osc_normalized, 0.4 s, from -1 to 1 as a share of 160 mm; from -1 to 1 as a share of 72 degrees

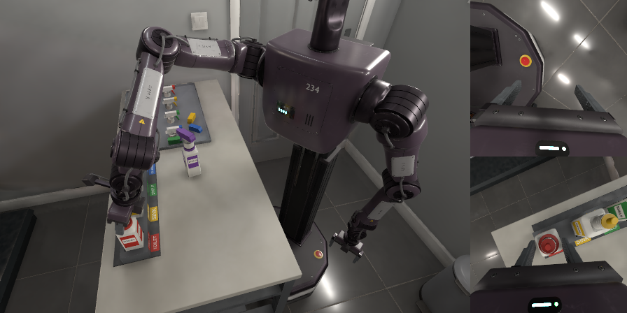R 622 -212 1002, 20 -25 -95, -78 -63 0, 53. L -58 280 445, -1 0 -100, 0 100 0, 110. Base. Camera 710 281 1625, -54 -48 -69, -67 75 0

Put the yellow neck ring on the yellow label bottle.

[0.000, -0.001, 0.329, 0.000, 0.000, 0.000, 0.03, 0.000, 0.000, 0.000, 0.000, 0.000, 0.000, -1.00, 0.000, 0.000, 0.000]
